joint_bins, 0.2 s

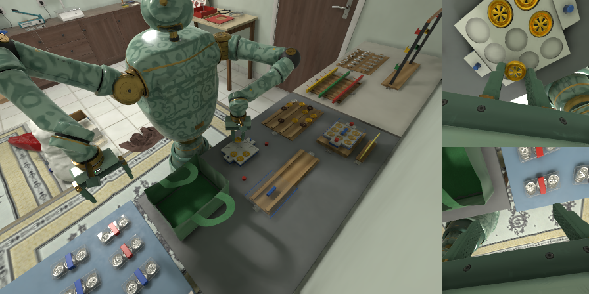R joints 21 132 -30 127 138 -67 30, 310 -456 215, 0 0 -100, 0 -100 0, 110. L joints 97 27 -112 128 100 -88 84, 330 89 51, 0 0 -100, -71 -71 0, 32. Torso joints 292. Base. Camera 811 -423 741, -53 44 -73, 68 73 -6

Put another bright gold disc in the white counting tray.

128 128 128 128 128 128 128 255 127 101 131 114 133 128 141 69 128 128 128 128
